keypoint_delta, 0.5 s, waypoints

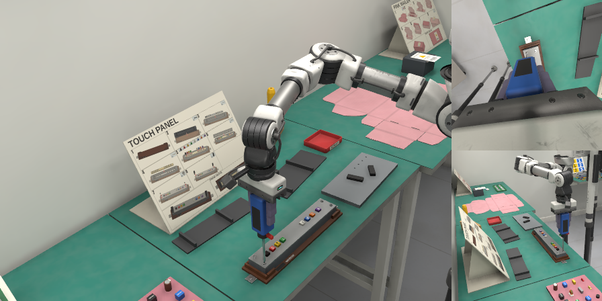R 42 723 893, 1 100 0, -69 1 72, 42. Base. Camera 919, -3 52 86, 100 6 0

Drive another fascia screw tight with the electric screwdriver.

R500508501492499506506499492 B500500500
